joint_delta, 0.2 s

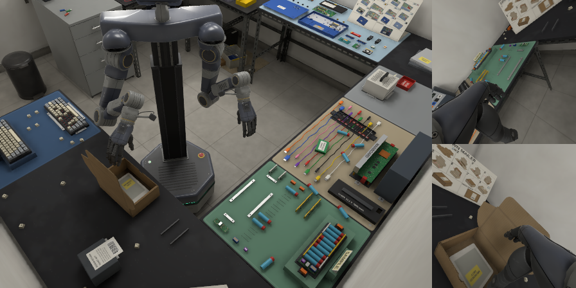R joints 42 31 -64 123 -13 -105 49, 467 -229 983, 21 -12 -97, 84 -49 24, 96, tips 15 -12 123, 21 105 125, 4 106 125, -13 107 122, -28 104 102. L joints 64 1 -27 134 19 -101 -22, 338 319 928, 0 0 -100, -99 -12 0, 74, tips 15 -2 125, 21 -91 126, 4 -91 125, -13 -92 122, -27 -92 108. Torso joints 590. Base. Camera 1406 -49 2075, -65 15 -75, 19 98 3

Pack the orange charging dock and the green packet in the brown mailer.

R499501500500500499500500i500501500m500500500r500500500l500500500 L500501500500501499500500t500500500i500500500m500500500r500500500l500498500 B548525551
